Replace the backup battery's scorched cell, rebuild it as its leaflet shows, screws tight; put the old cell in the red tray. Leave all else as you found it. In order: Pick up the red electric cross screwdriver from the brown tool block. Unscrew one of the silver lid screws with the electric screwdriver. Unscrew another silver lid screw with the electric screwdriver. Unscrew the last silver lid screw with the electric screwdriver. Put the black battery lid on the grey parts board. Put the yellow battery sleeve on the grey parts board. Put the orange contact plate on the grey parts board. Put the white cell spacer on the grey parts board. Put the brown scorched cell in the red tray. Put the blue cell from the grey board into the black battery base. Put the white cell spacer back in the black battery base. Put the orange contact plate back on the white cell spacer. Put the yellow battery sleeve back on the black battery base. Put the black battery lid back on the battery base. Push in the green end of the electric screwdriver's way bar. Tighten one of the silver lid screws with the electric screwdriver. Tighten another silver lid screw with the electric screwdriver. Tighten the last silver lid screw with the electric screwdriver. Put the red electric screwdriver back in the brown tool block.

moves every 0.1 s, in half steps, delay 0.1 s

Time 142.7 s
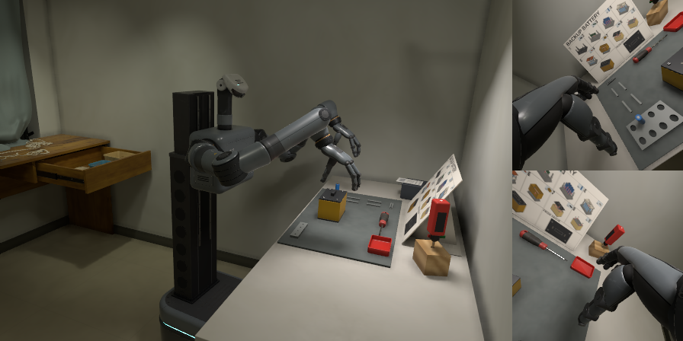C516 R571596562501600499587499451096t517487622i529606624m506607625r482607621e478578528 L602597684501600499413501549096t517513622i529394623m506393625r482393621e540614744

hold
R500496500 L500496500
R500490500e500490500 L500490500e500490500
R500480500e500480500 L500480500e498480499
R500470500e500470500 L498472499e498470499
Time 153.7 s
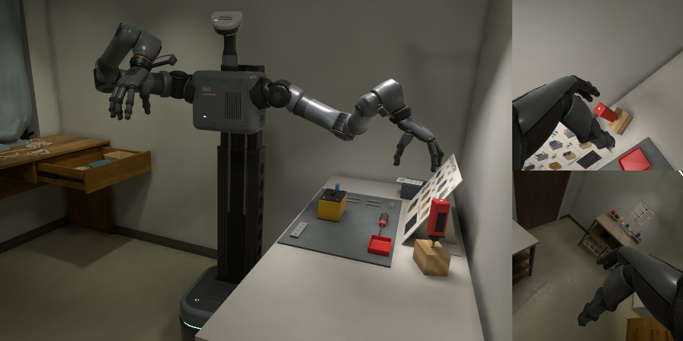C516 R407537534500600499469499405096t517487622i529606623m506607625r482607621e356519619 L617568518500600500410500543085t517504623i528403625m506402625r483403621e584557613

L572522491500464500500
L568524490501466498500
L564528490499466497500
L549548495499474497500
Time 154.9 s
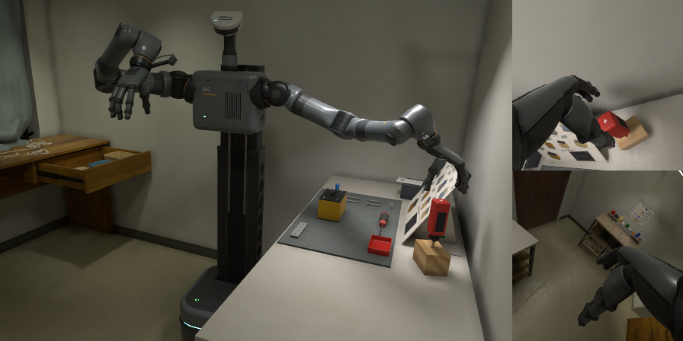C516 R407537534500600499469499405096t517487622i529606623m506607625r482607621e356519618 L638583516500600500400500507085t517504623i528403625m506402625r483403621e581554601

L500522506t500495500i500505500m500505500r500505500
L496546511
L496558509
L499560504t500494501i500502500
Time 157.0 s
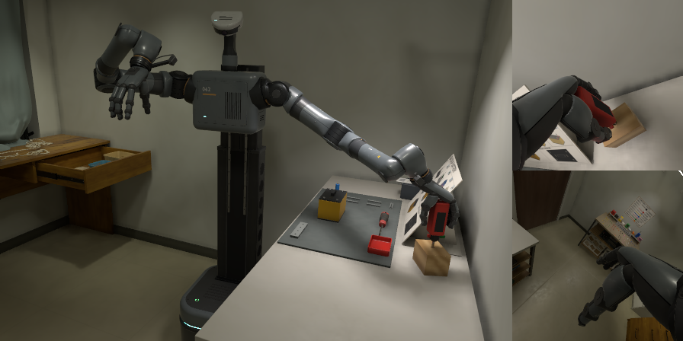C516 R407537534500600499469499405096t517487622i529606623m506607625r482607621e356519618 L637612517500600500400500506058t517491624i527416625m506417625r484417621e577564604

Lt500496500i500505500m500505500r500505500
Lt500496500i500505500m500505500r500505500
Lt500496500i500505500m500505500r500505500
Lt500501500i500505500m500505500r500505500
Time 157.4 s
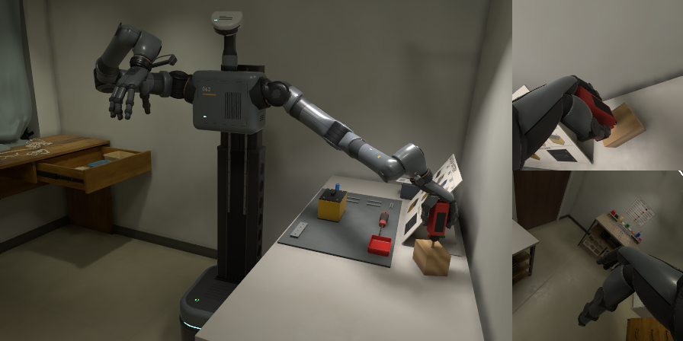C516 R407537534500600499469499405096t517487622i529606623m506607625r482607621e356519618 L637612517500600500400500506049t517487624i526421625m506422625r485422621e577564604

Li499505500m500505500r500505500
Lt500493499m500502499r500505500
Lt501478496i499509498m500504498
Lt502466492i499516496m500508498
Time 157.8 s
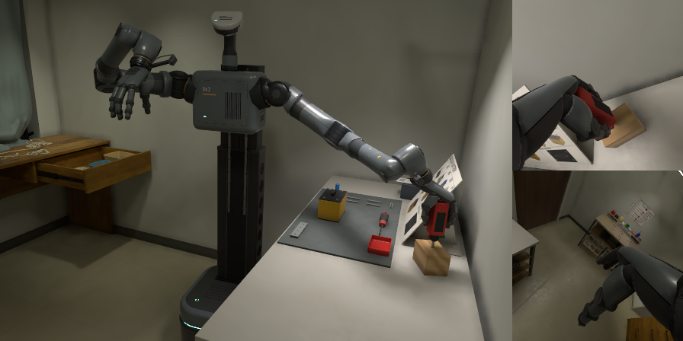C516 R407537534500600499469499405096t517487622i529606623m506607625r482607621e356519618 L638612517500600500400500506041t517483623i526426625m506426625r485429621e577564604

Lt503470492i499519495m500510497
Lt503469491i498521495m500514497r500502500
Li498522494m500514496r500503500
Lt504469490
L500498500
L500482500
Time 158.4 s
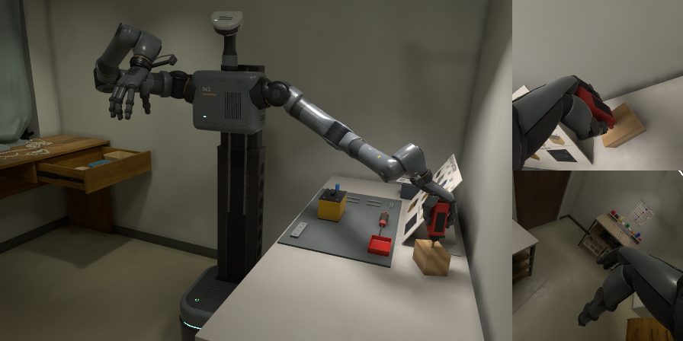C516 R407537534500600499469499405096t517487622i529606623m506607625r482607621e356519618 L638612517500600499400500506036t516479623i526427625m506426625r486433621e577564604

L500462500
L500438500
L497422501
L497414501
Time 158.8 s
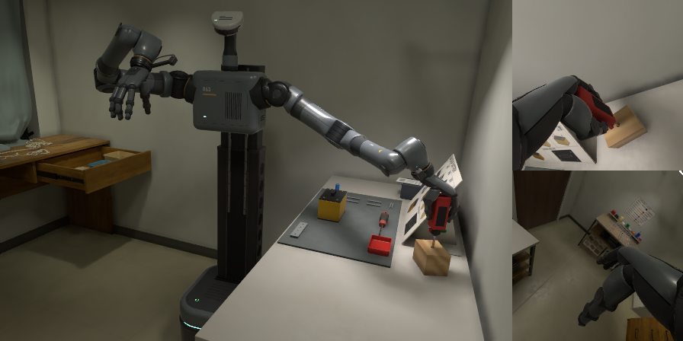C516 R407537534499600499469499405096t517487622i529606623m506607625r482607621e356519618 L638605517500600500400500506036t516479623i526427625m506426625r486433621e578562604

L498418499
L500450500
L500480500
hold
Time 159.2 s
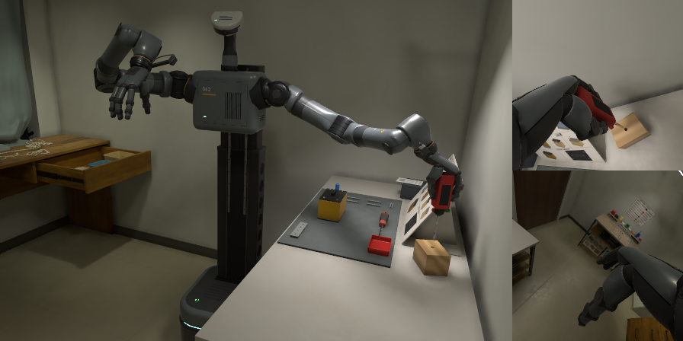C516 R407537534500600499469499405096t517487622i529606623m506607625r482607621e356519618 L637590517500600499400500507036t516479623i526427625m506426625r486433621e580558604

hold
hold
hold
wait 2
L499496502
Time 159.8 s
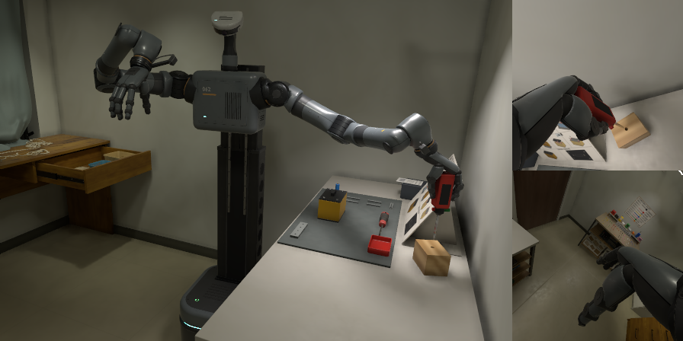C516 R407537534500600499469499405096t517487622i529606623m506607625r482607621e356519618 L638590517500600500400500507036t516479623i526427625m506426625r486433621e580558603

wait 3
Rr500499500
Rr502480501
Rr504448488 Lt505469490m500514496
Rr505438458
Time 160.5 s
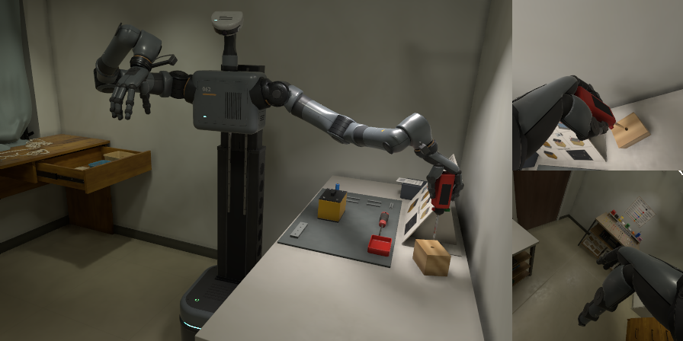C516 R407537534500600499469499405096t517487622i529606623m506607625r483594622e356519618 L638590517500600500400500506036t516479623i526427625m506426625r486433621e580558604

Rr503458448
Rr500485461
hold
Rr500500494
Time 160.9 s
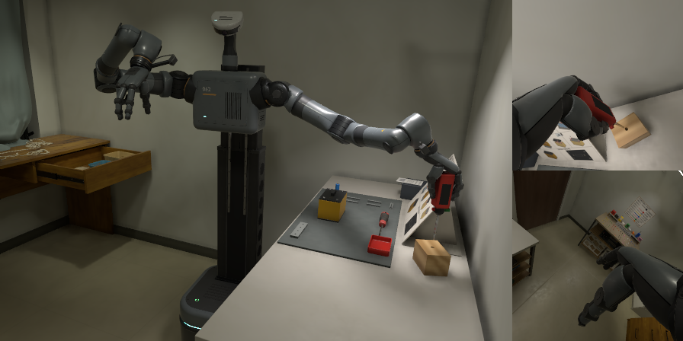C516 R407537534500600499469499405096t517487622i529606623m506607625r487540572e356519618 L638590517500600500400500506036t517479623i526427625m506426625r486433621e580558604

hold
R502502501499500497500
R510506497498502493500
R521514495497502486500e501508498
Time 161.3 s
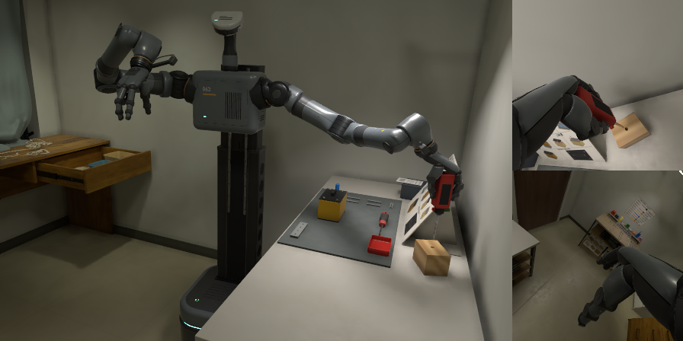C516 R408537534500600499469499405096t517487622i529606623m506607625r487540566e356519619 L638590517500600500400500506036t517479623i526427625m506426625r486433621e580558604

R533522493493504478500e496508505
R546528492493506469500e497516503
R556532494494508459500e497518503
R569532494495510451500e497524501
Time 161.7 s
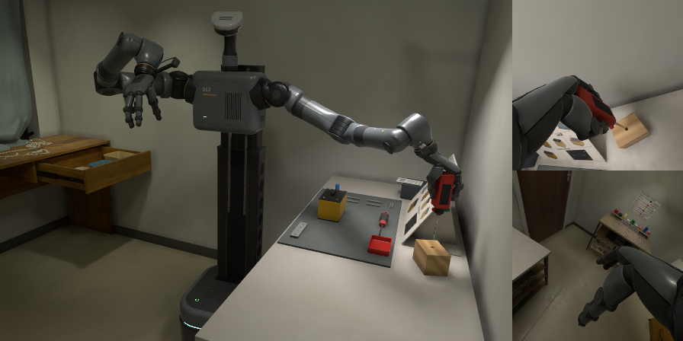C516 R417542532520598495466502406096t517487622i529606623m506607625r487540566e356521619 L638590517500600500400500507036t517479623i526427625m506426625r486433621e580558604

R578532498498512444500e494528504
R585532503502516434500e495530507
R589526509506520425500e494536510
R591520514512524414500e496536509
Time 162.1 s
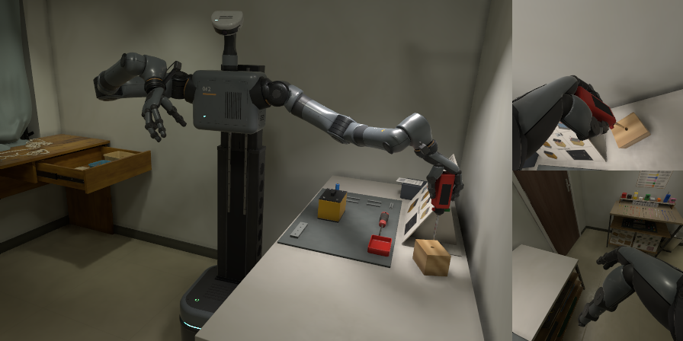C516 R437548531560579490460519410096t517487622i529606623m506607625r487540566e355527619 L638590517500600500400500506036t517479623i526427625m506426625r486433621e580558604

R586510516520526409500e496540511
R578500520529530402500e498540512
R569494522538532397500e496542516
R552490520546532393500e498542516
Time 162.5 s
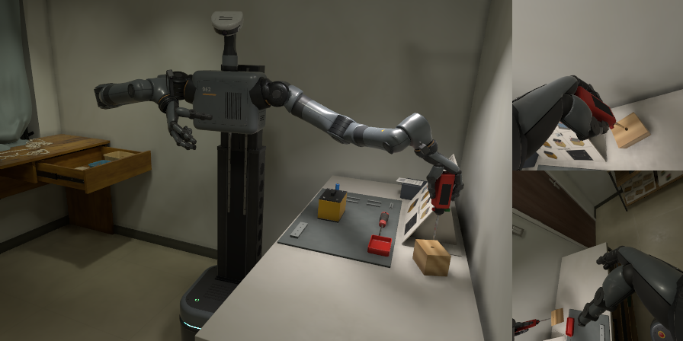C516 R457548534595524483471560426096t517487622i529606623m506607625r487540566e355535621 L638590517500600500400500507036t517479623i526427625m506426625r486433621e580558604

R537486516552534389500e500544517
R518488514559534388500e498544521
R500494511563532387500e499546523
R483502504565532388500
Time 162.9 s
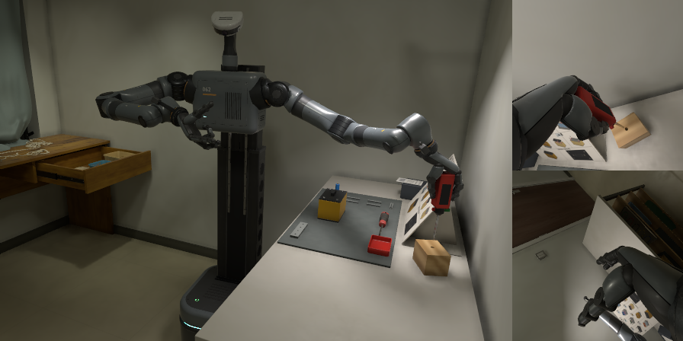C516 R463544536580460455522589460096t517487622i529606623m506607625r487540566e354544625 L638590517500600500400500506036t517479623i526427625m506426625r486433621e580558604

R471512502567532389500e503546525
R461524502566530391500e502544527
R452538503561530393500e502540527
R450546506557530398500e503538525
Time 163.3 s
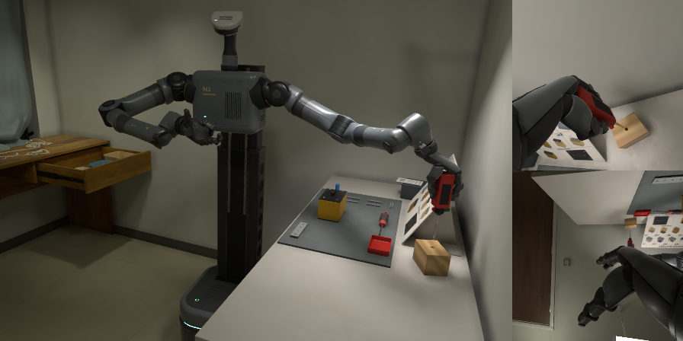C516 R454547535522449417582556487096t517487622i529606623m506607625r487540566e354553630 L638590517500600500400500506036t517479623i526427625m506426625r486433621e580558604

R449554510553530403500e505536526
R449560515547530411500e505530526
R454560519540530419500e504526523
R458560520535528428500e505524519
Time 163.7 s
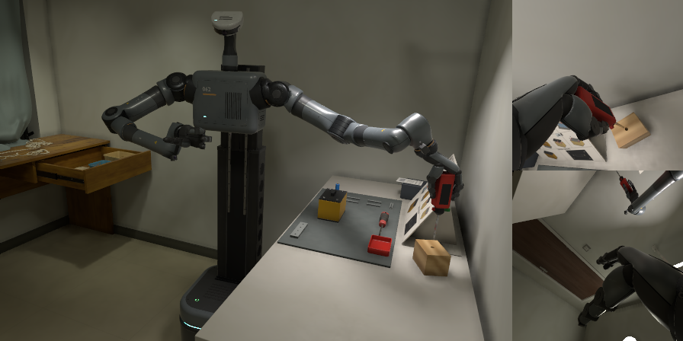C516 R443559536480482404598502479096t517487622i529606623m506607625r487540566e355560636 L638590517500600500400500507036t517479623i526427625m506426625r486433621e580558604

R463554522529526436500e504522519
R468550522524526445500e504518517
R474542522519522456500e506514513
R479534520515518467500e503510510
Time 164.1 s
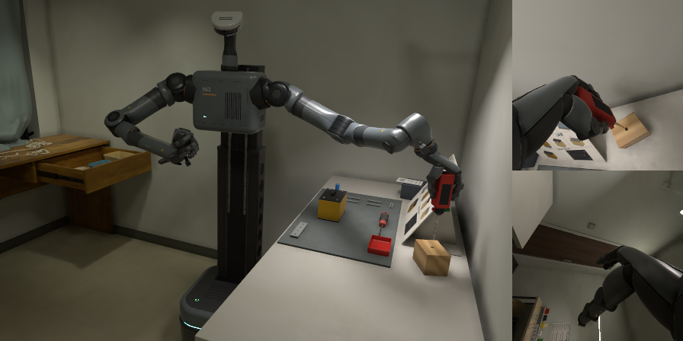C516 R433574542460523411579460454096t517487622i529606623m506607625r487540566e356565640 L638590517500600500400500507036t517479623i526427625m506426625r486433621e580558604

R484524513509514476500e502508505
R490516509506510485500e503506503
R496508505503504493500
hold
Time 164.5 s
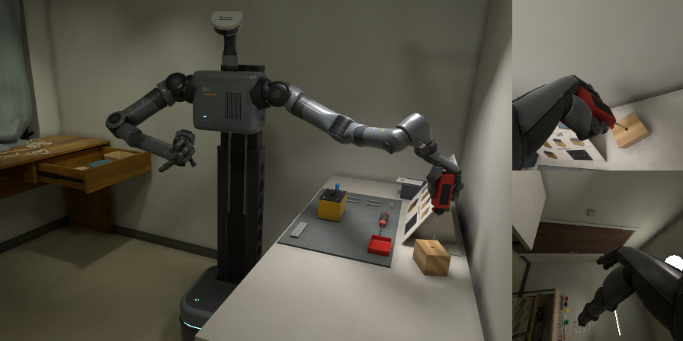C516 R430579544457535417568451445096t517487622i529606623m506607625r487540566e356566642 L638590517500600500400500507036t517479623i526427625m506426625r486433621e580558604

hold
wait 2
R498510512504508489500 L458476507500510500500
R495524524509516478500 L417456515500520500500e513514548
R493528529510518474500 L400450521500524500500e513514550
